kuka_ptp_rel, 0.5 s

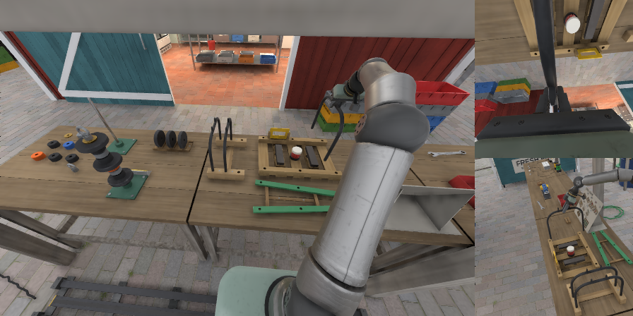R joints 23 37 2 59 14 52 -27, 746 -229 1186, 57 0 -82, 0 100 0, 14. Torso joints 542. Base. Camera 13 156 1555, 70 6 -72, 8 -100 0

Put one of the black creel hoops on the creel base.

PTP_REL {A1 7.22, A2 9.74, A3 1.70, A4 -9.35, A5 2.34, A6 1.50, A7 -7.44}
GRIP(0.0)
